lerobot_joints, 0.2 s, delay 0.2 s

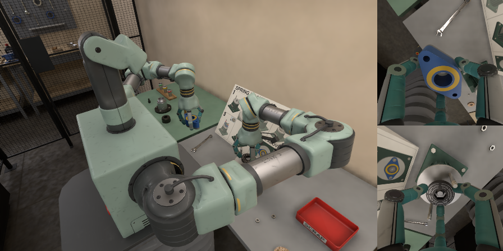R joints 93 13 -98 101 -120 98 57, 453 6 148, 1 0 -100, -100 -1 -1, 52, tips 0 -35 146, 31 18 146, -28 17 146. L joints 95 63 -87 135 -122 115 35, 350 274 214, 0 0 -100, 100 1 0, 55, tips 0 39 147, 30 -17 146, -30 -15 146. Torso joints 449. Base. Camera -18 -445 758, 36 74 -57, 86 -50 -10
{"right_j1.pos": 92.5, "right_j2.pos": 13.1, "right_j3.pos": -98.3, "right_j4.pos": 100.6, "right_j5.pos": -119.8, "right_j6.pos": 98.2, "right_j7.pos": 56.8, "right_grip.pos": 37, "right_thumb_x.pos": 0.0, "right_thumb_y.pos": -34.8, "right_thumb_z.pos": 146.2, "right_index_x.pos": 30.6, "right_index_y.pos": 17.5, "right_index_z.pos": 146.3, "right_middle_x.pos": -27.9, "right_middle_y.pos": 16.8, "right_middle_z.pos": 146.1, "left_j1.pos": 94.5, "left_j2.pos": 62.8, "left_j3.pos": -86.5, "left_j4.pos": 135.3, "left_j5.pos": -121.6, "left_j6.pos": 114.8, "left_j7.pos": 35.3, "left_grip.pos": 39, "left_thumb_x.pos": 0.0, "left_thumb_y.pos": 39.4, "left_thumb_z.pos": 147.2, "left_index_x.pos": 30.1, "left_index_y.pos": -17.2, "left_index_z.pos": 146.4, "left_middle_x.pos": -29.5, "left_middle_y.pos": -15.0, "left_middle_z.pos": 145.9, "t1.pos": 448.8, "forward.pos": 0.0, "left.pos": 0.0, "turn_left.pos": 0.0}

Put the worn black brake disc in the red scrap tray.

{"right_j1.pos": 99.0, "right_j2.pos": 17.5, "right_j3.pos": -96.0, "right_j4.pos": 102.4, "right_j5.pos": -114.8, "right_j6.pos": 102.2, "right_j7.pos": 51.7, "right_grip.pos": 26, "right_thumb_x.pos": 0.0, "right_thumb_y.pos": -24.0, "right_thumb_z.pos": 143.3, "right_index_x.pos": 16.8, "right_index_y.pos": 8.8, "right_index_z.pos": 142.0, "right_middle_x.pos": -14.9, "right_middle_y.pos": 10.2, "right_middle_z.pos": 142.0, "left_j1.pos": 94.8, "left_j2.pos": 62.7, "left_j3.pos": -86.4, "left_j4.pos": 135.4, "left_j5.pos": -121.5, "left_j6.pos": 115.1, "left_j7.pos": 35.4, "left_grip.pos": 28, "left_thumb_x.pos": 0.0, "left_thumb_y.pos": 19.4, "left_thumb_z.pos": 141.2, "left_index_x.pos": 20.1, "left_index_y.pos": -2.1, "left_index_z.pos": 141.3, "left_middle_x.pos": -24.4, "left_middle_y.pos": -5.0, "left_middle_z.pos": 142.8, "t1.pos": 449.0, "forward.pos": -0.2, "left.pos": 0.0, "turn_left.pos": 0.0}
